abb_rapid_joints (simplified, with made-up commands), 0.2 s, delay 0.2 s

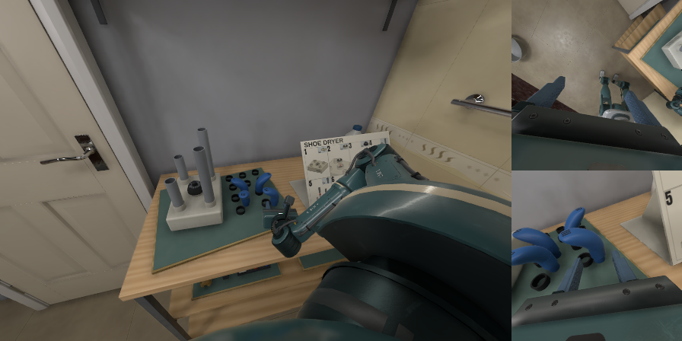R joints 64 69 -121 126 -16 -97 -49, 386 -413 63, 72 -61 -34, -65 -76 0, 53. L joints -23 143 40 74 136 -106 20, 435 323 496, 0 0 -100, 0 -100 0, 110. Torso joints 466. Base. Head -41 36. Camera 95 -57 548, 61 -53 -58, -66 -75 0
T_ROB_R: MoveAbsJ [64.3,69.4,-120.7,125.7,-16.2,-97.2,-48.9], v10, fine, tool0;
T_ROB_R: g_MoveTo 53.3;
T_ROB_L: MoveAbsJ [-22.5,143.0,40.0,73.6,135.7,-105.6,19.6], v10, fine, tool0;
T_ROB_L: g_MoveTo 110.0;
Set_torso [466.1];
Set_base [0.0,0.0,0.0];
Set_head [-41.0,35.7];

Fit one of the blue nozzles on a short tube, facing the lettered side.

T_ROB_R: MoveAbsJ [65.0,69.8,-119.9,122.0,-15.3,-92.9,-48.9], v100, fine, tool0;
